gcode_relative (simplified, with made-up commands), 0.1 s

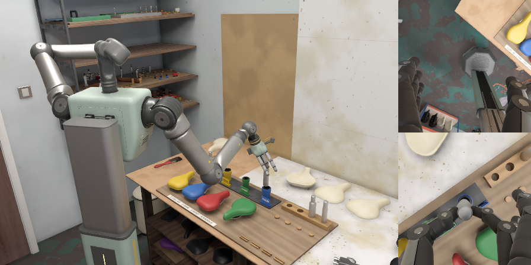R 502 -588 222, 15 -36 -92, -89 -45 3, 14, tips 0 -16 144, 23 78 145, 0 15 146, -23 83 144. L 451 262 537, 0 0 -100, 0 -100 0, 126, tips 0 76 145, 23 -74 147, 0 -74 147, -23 -74 147. Base. Camera -1139 -769 1059, 88 29 -36, 29 -95 -5

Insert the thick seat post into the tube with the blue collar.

T1 G91 G1 X-0.3 Y-0.6 Z-1.3 A-0.3 B0.4 C0.0 S0.0
